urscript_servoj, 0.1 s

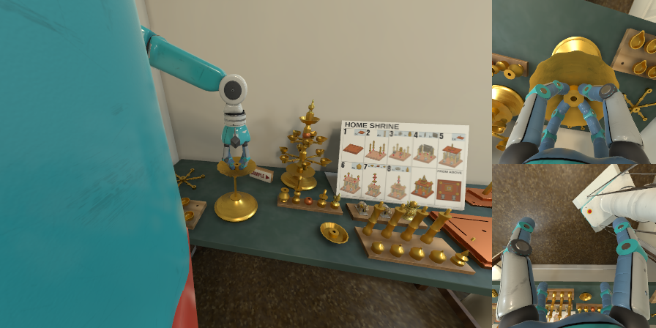R joints 64 47 -70 137 75 -94 6, 276 -150 251, 0 0 -100, -8 100 0, 126, tips 0 -73 123, 72 0 123, 0 72 123, -72 0 123. L joints 17 91 -41 114 80 -66 49, 322 486 178, 1 0 -100, -95 -31 -1, 21, tips 0 17 123, 18 0 123, 0 -17 123, -16 0 123. Torso joints 559. Base. Head 60 28. Camera 121 79 421, 44 76 -47, 87 -50 0
servoj([1.1127, 0.8179, -1.2177, 2.3897, 1.3062, -1.6389, 0.0965]) # right
rq_move(0) # right
set_thumb([0.000, -0.073, 0.123]) # right
set_index([0.072, 0.000, 0.123]) # right
set_middle([0.000, 0.072, 0.123]) # right
set_ring([-0.072, 0.000, 0.123]) # right
servoj([0.2955, 1.5826, -0.7235, 1.9848, 1.3942, -1.1506, 0.8486]) # left
rq_move(213) # left
set_thumb([0.000, 0.017, 0.123]) # left
set_index([0.018, 0.000, 0.123]) # left
set_middle([0.000, -0.017, 0.123]) # left
set_ring([-0.016, 0.000, 0.123]) # left
set_torso([0.559])
set_base([0.000, 0.000, 0.0000])
set_head([1.0482, 0.4922])

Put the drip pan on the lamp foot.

servoj([0.2883, 1.5890, -0.7249, 1.9708, 1.4041, -1.1469, 0.8305]) # left
rq_move(243) # left
set_thumb([0.000, 0.005, 0.116]) # left
set_index([-0.002, 0.000, 0.113]) # left
set_middle([0.000, 0.001, 0.112]) # left
set_ring([0.002, 0.000, 0.112]) # left
set_base([0.000, 0.000, -0.0001])
